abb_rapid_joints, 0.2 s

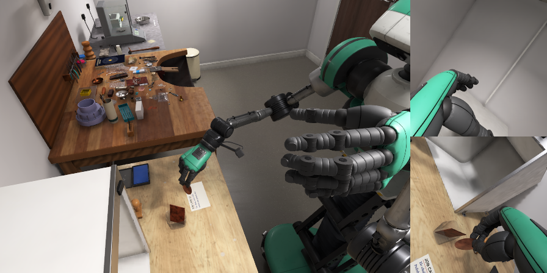R joints 34 26 -32 92 35 -50 -12, 609 -108 148, 40 1 -92, 71 63 32, 0, tips 15 46 122, 24 56 125, 7 58 124, -10 43 56, -22 42 51. L joints 57 16 5 126 11 -87 77, 499 266 659, 86 -50 -11, -50 -81 -31, 96, tips 15 12 123, 21 -106 124, 4 -106 125, -13 -107 122, -28 -104 102. Torso joints 392. Camera 645 467 854, -13 -74 -66, -97 22 -5
T_ROB_R: MoveAbsJ [33.5,26.0,-31.9,92.2,34.7,-50.0,-12.2], vmax, fine, tool0;
T_ROB_R: g_MoveTo 0.0;
T_ROB_R: Set_thumb [14.9,45.8,122.4];
T_ROB_R: Set_index [23.9,55.6,124.9];
T_ROB_R: Set_middle [6.8,57.7,124.5];
T_ROB_R: Set_ring [-9.8,42.7,56.2];
T_ROB_R: Set_little [-22.2,42.2,51.1];
T_ROB_L: MoveAbsJ [57.2,16.3,5.3,125.8,10.9,-86.8,76.8], vmax, fine, tool0;
T_ROB_L: g_MoveTo 96.0;
T_ROB_L: Set_thumb [15.0,12.0,123.1];
T_ROB_L: Set_index [21.1,-105.7,124.2];
T_ROB_L: Set_middle [4.0,-106.2,125.3];
T_ROB_L: Set_ring [-12.6,-106.9,121.5];
T_ROB_L: Set_little [-28.1,-104.4,102.2];
Set_torso [391.5];

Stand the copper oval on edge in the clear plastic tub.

T_ROB_R: MoveAbsJ [45.0,20.5,-37.3,78.9,42.7,-52.8,-23.6], vmax, fine, tool0;
T_ROB_R: Set_thumb [16.7,57.7,117.3];
T_ROB_R: Set_index [22.0,47.1,121.7];
T_ROB_R: Set_middle [5.8,49.7,120.5];
T_ROB_R: Set_ring [-9.9,42.9,56.7];
T_ROB_R: Set_little [-21.9,42.3,51.1];
T_ROB_L: MoveAbsJ [57.2,16.3,5.3,125.8,11.0,-86.8,76.8], vmax, fine, tool0;
